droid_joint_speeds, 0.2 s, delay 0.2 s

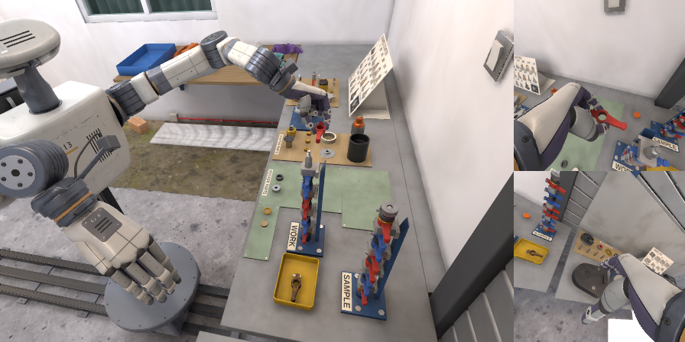R joints 121 47 -96 98 85 -81 51, 589 -211 404, 0 0 -100, 100 0 0, 96, tips 15 -12 123, 21 106 124, 4 106 125, -13 107 122, -28 104 102. L joints 114 51 -100 88 64 -75 106, 698 326 368, 41 -28 -87, -56 -83 0, 14, tips 15 -25 124, 16 -63 125, 7 -45 62, -10 -43 56, -22 -42 50. Torso joints 654. Camera 906 -331 833, -41 62 -67, 87 48 -9

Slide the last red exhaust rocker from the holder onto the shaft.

[0.01, -0.01, 0.00, 0.00, 0.00, -0.01, 0.01, 0.00, 0.000, 0.000, 0.000, 0.000, 0.000, 0.000, 0.000, 0.000, 0.000, 0.000, 0.000, 0.000, 0.000, 0.000, 0.000, -0.01, -0.40, 0.03, -0.05, 0.01, -0.17, 0.32, 1.00, 0.009, -0.003, 0.002, 0.000, 0.000, 0.000, 0.000, 0.000, 0.000, 0.000, 0.000, 0.000, 0.000, 0.000, 0.000, -0.001]
